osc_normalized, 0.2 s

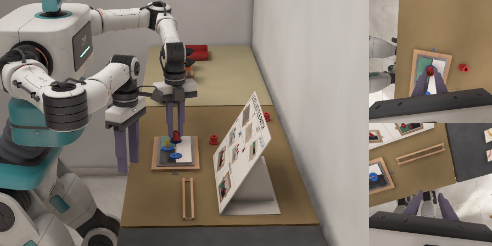R 295 -198 112, 0 0 -100, -33 -95 0, 51. L 380 147 50, -1 0 -100, 92 40 -1, 21. Base. Camera 578 -1612 822, -9 92 -39, 100 9 -1

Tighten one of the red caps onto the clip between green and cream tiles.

[0.000, 0.000, 0.000, 0.000, 0.000, 0.000, 0.21, -0.004, -0.001, -0.004, -0.001, 0.003, -0.626, 0.83, 0.000, 0.000, 0.000]
